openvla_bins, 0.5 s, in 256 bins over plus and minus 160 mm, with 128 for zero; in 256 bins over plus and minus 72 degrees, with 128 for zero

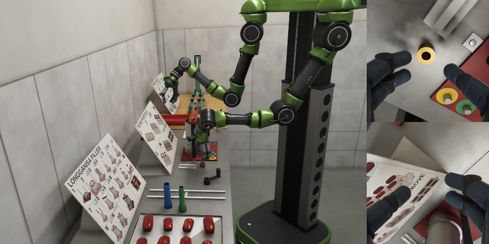R -89 -128 1791, -19 92 34, 76 -9 64, 38, tips 0 -28 145, 12 27 147, -12 27 147. L 96 173 1517, 5 93 35, -40 -30 86, 36, tips 0 27 145, 12 -26 147, -12 -26 146. Base. Camera 1567, -5 -93 -36

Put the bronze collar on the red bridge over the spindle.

128 128 128 128 128 128 76 128 128 128 128 128 128 128 128 128 128 149 134 129 128 128 72 128 128 128 128 128 128 128 128 128 128 128 128
